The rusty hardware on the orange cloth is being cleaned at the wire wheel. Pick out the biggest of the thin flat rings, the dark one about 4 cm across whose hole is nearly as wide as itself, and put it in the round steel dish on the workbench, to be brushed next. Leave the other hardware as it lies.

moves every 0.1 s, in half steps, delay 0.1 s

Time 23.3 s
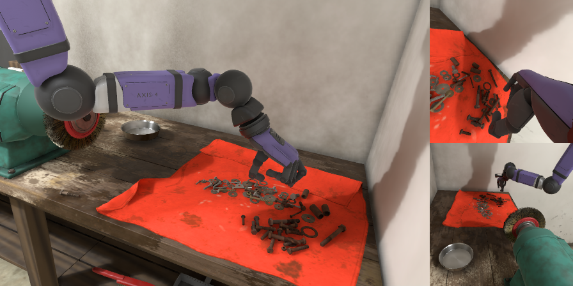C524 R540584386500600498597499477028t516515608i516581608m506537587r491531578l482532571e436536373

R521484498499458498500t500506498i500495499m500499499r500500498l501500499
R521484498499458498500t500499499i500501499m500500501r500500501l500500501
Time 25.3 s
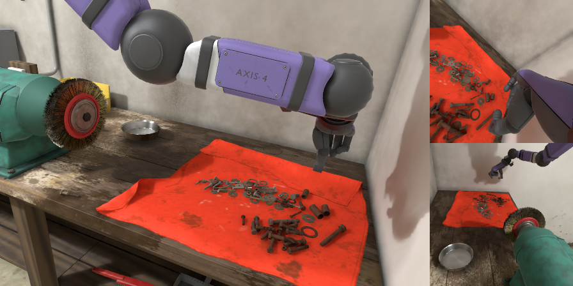C524 R560569385505600499537499593024t516518606i516578605m506536587r491531578l481532570e480511351

R514488500500472500500
R507494500500480500500
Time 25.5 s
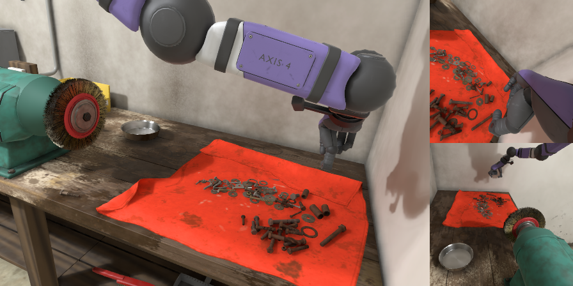C524 R562567385505600499526500597024t516518606i516578605m506536587r491531578l481532570e486504350

R504496499500488500500
hold
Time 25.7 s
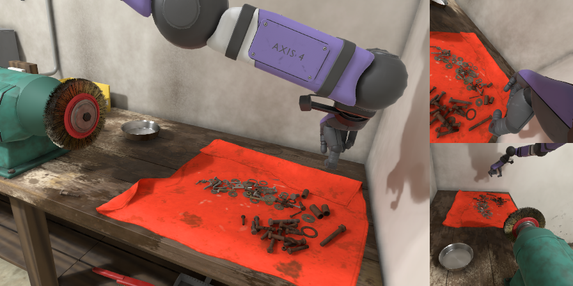C524 R563567385505600499520500598024t516518606i516578605m506536587r491531578l481532570e490498350

R502498499500498500500
hold
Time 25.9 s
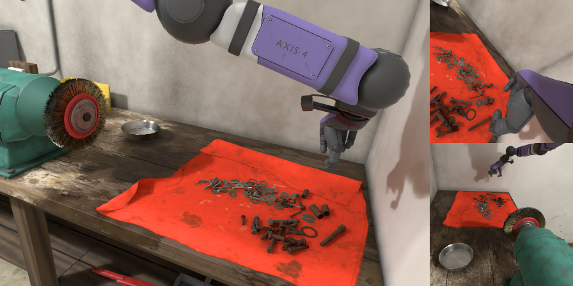C524 R563567385505600499518500598024t516518606i516578605m506536587r491531578l481532570e491496349

R500500500
hold
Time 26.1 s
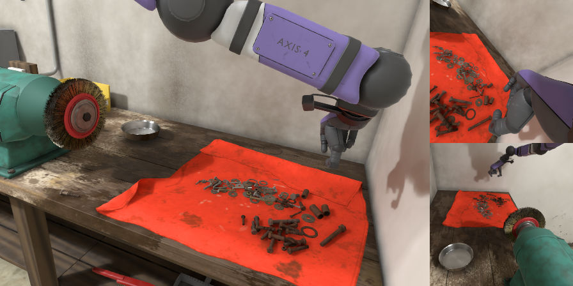C524 R563566385506600499518500598024t516518606i516578605m506536587r491531578l481532570e492496349

R498504501
R500510500e500510500
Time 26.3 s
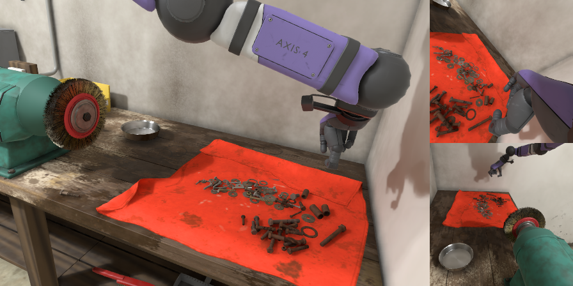C524 R563567385505600499518500598024t516518606i516578605m506536587r491531578l481532570e491496349

R500524500e500524500
R500538500e500538500
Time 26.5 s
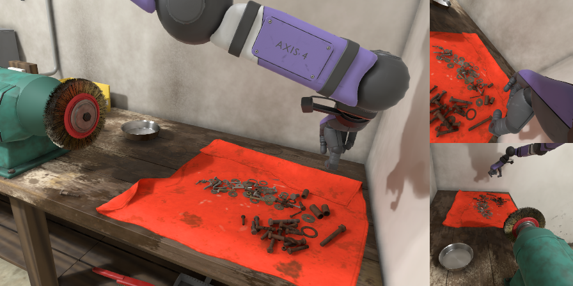C524 R563568385505600499518500598024t516518606i516578605m506536587r491531578l481532570e491497349

R500548500e501542502
R500554500e501542502
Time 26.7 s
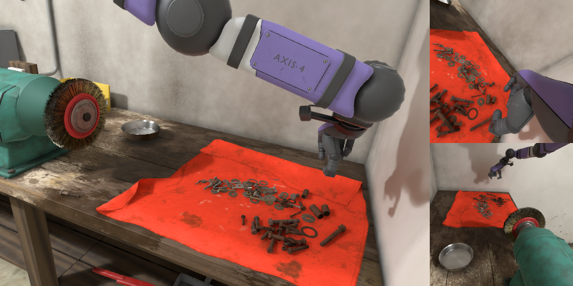C524 R563572385505600499518500598024t516518606i516578605m506536587r491531578l481532570e491500349

R500550500e501542502
R500544500e500542500
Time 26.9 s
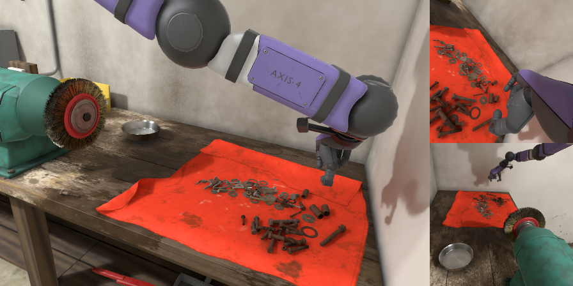C524 R563578385505600499518500598024t516518606i516578605m506536587r491531578l481532570e491504350

R500538500e500542500
R500538500e500540500
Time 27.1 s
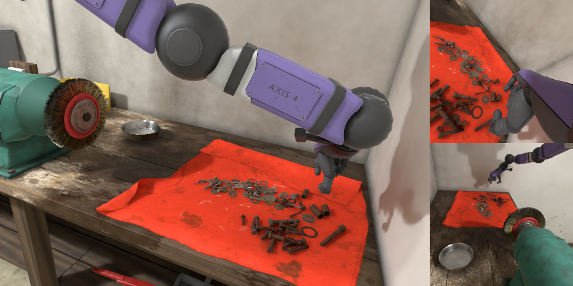C524 R563582385505600499518500598024t516518606i516578605m506536587r491531578l481532570e491509350

R500538500e500540500
R500538500e500540500
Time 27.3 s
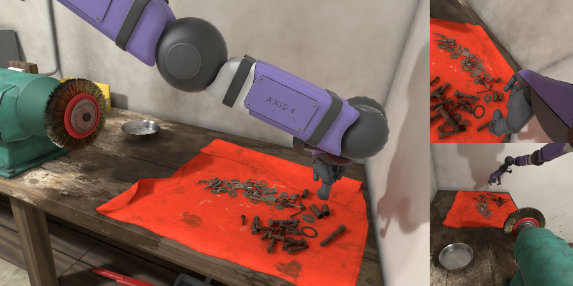C524 R563586385505600499518500598024t516518606i516578605m506536587r491531578l481532570e491513350

R500540500e500540500
R500540500e502540499
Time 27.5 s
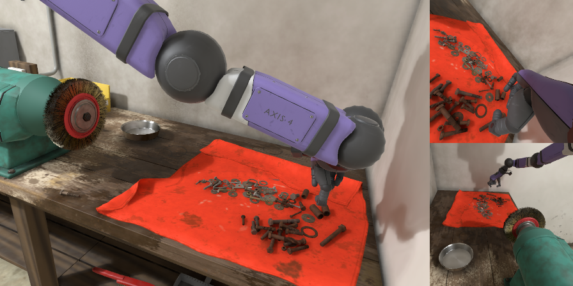C524 R563590385505600499518500598024t516518606i516578605m506536587r491531578l481532570e491517350

R500542500e503540501
R502540499e500540500
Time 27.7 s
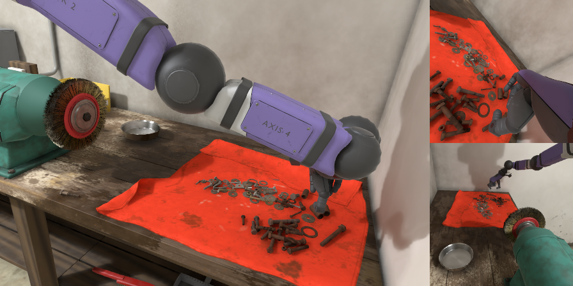C524 R563594385505600499518500598024t516518606i516578605m506536587r491531578l481532570e491521350

R500540500e500540500
R500538500e500540500
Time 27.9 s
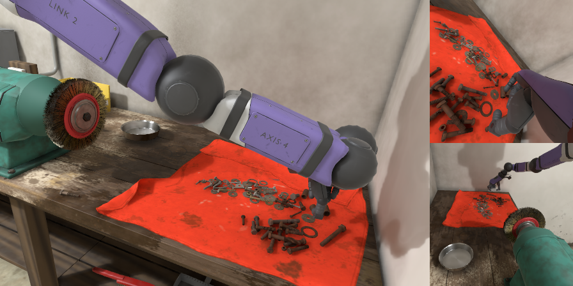C524 R563598385505600499518500598024t516518606i516578605m506536587r491531578l481532570e491525350

R500538500e500540500
R500540500e500542500
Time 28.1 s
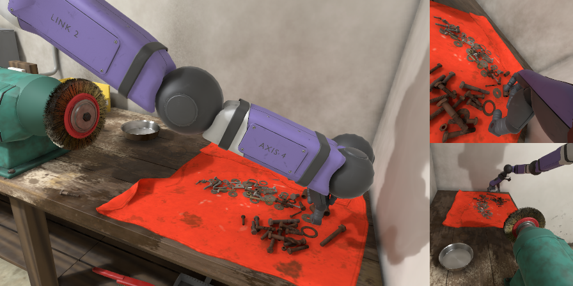C524 R563602385505600499518500598024t516518606i516578605m506536587r491531578l481532570e491529350

R500538500e500542500
R500530500e502540499
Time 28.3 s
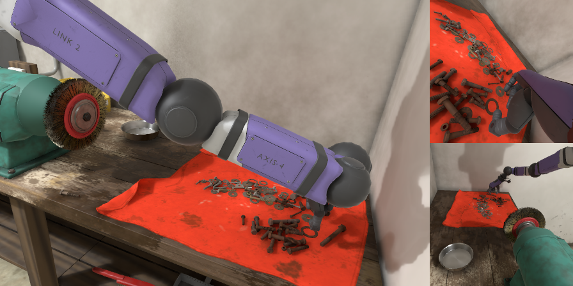C524 R563606385505600499518500598024t516518606i516578605m506536587r491531578l481532570e491533350

R500516500e502526499
Re502510499
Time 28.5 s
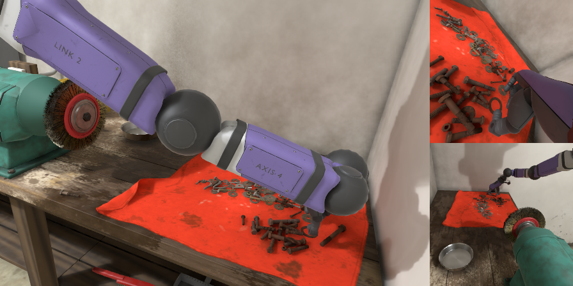C524 R563609385505600499518500598024t516518606i516578605m506536587r491531578l481532570e491537350

hold
hold
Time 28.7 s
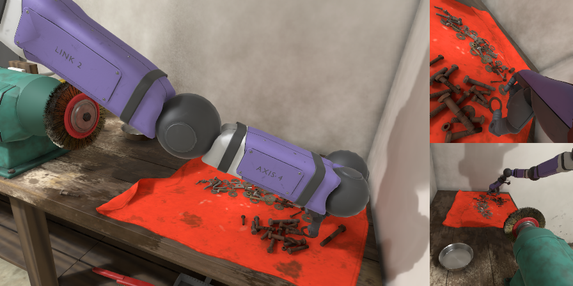C524 R563609385505600499518500598024t516518606i516578605m506536587r491531578l481532570e491538349

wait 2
R502502499
R503506498499498498500
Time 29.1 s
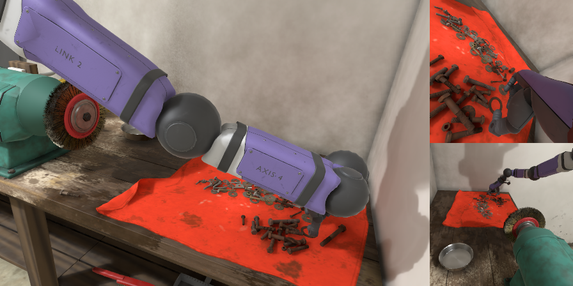C524 R563609385505600499518500598024t516518606i516578605m506536587r491531578l481532570e491538349

R507508496499496498500
R508510497499496498500
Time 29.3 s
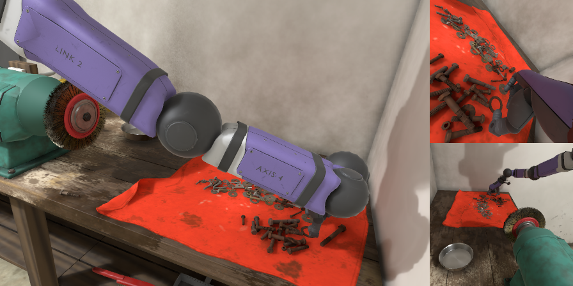C524 R564610385506600499517500598024t516518606i516578605m506536587r491531578l481532570e492538349

R508510497499496498500
R503512498
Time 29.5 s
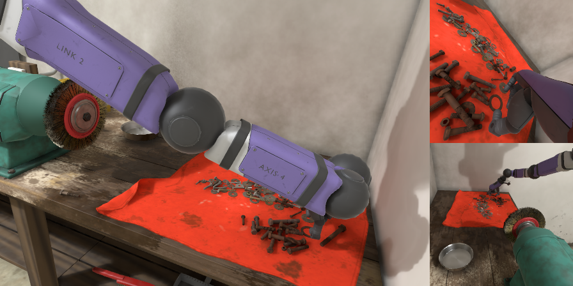C524 R565611384506600499516500599024t516518606i516578605m506536587r491531578l481532570e493536349

R502512499
R502510499
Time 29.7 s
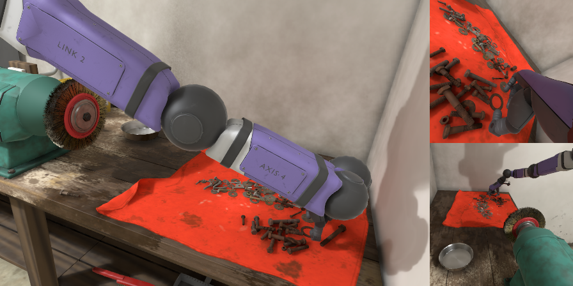C524 R565612384507600499515500599024t516518606i516578605m506536587r491531578l481532570e493535349

R501510502
R500510500
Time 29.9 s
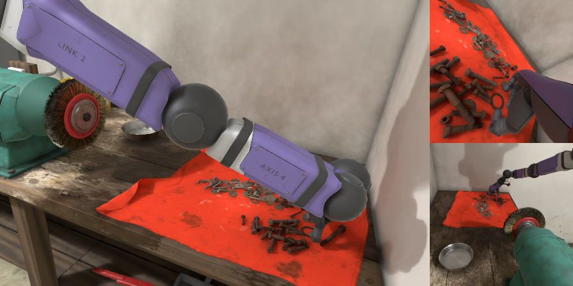C524 R565613384507600499515500599024t516518606i516578605m506536587r491531578l481532570e494535349

R500510500
R502510499
